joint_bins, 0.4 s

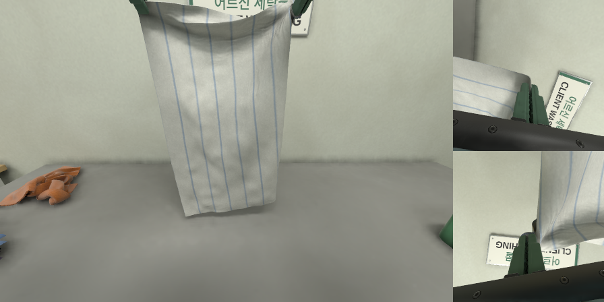R joints 160 18 -67 62 -121 86 -161, 670 -148 537, 91 2 -41, -16 94 -31, 2. L joints 158 19 -63 64 56 -90 -51, 665 165 538, 91 1 -42, 42 1 91, 2. Torso joints 277. Base. Head 0 24. Camera 245 0 412, 91 0 -41, 0 -100 0

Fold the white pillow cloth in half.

128 117 126 96 127 113 111 6 129 118 128 98 125 143 112 0 128 128 128 128 128 128
